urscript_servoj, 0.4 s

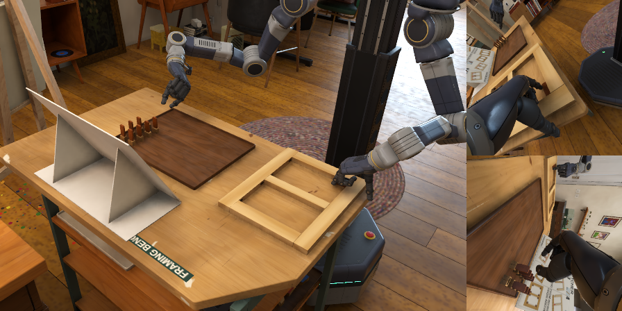R joints 81 34 -39 74 83 -91 -142, 470 -444 103, 79 0 -61, 2 100 3, 12, tips 15 28 124, 15 66 126, 6 44 74, -10 40 66, -22 39 60. L joints 75 31 -79 94 66 -93 -78, 378 201 16, 0 2 -100, -1 100 2, 67, tips 15 9 124, 15 -102 125, 6 -44 74, -10 -40 66, -21 -39 60. Torso joints 579. Base. Camera 1358 513 778, -66 -50 -56, -62 78 3
servoj([1.4112, 0.5976, -0.6820, 1.2929, 1.4479, -1.5949, -2.4787]) # right
rq_move(224) # right
set_thumb([0.015, 0.028, 0.124]) # right
set_index([0.015, 0.066, 0.126]) # right
set_middle([0.006, 0.044, 0.074]) # right
set_ring([-0.010, 0.040, 0.066]) # right
set_little([-0.022, 0.039, 0.060]) # right
servoj([1.3027, 0.5418, -1.3758, 1.6443, 1.1564, -1.6182, -1.3607]) # left
rq_move(77) # left
set_thumb([0.015, 0.009, 0.124]) # left
set_index([0.015, -0.102, 0.125]) # left
set_middle([0.006, -0.044, 0.074]) # left
set_ring([-0.010, -0.040, 0.066]) # left
set_little([-0.021, -0.039, 0.060]) # left
set_torso([0.579])
set_base([0.000, 0.000, 0.0000])

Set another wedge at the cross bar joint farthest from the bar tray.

servoj([1.3183, 0.6560, -0.6624, 1.0821, 1.4779, -1.5230, -2.6594]) # right
rq_move(222) # right
set_index([0.015, 0.065, 0.125]) # right
set_ring([-0.010, 0.041, 0.066]) # right
servoj([1.3019, 0.5419, -1.3763, 1.6439, 1.1564, -1.6185, -1.3616]) # left
rq_move(80) # left
set_index([0.016, -0.099, 0.125]) # left
set_base([0.000, 0.000, 0.0001])
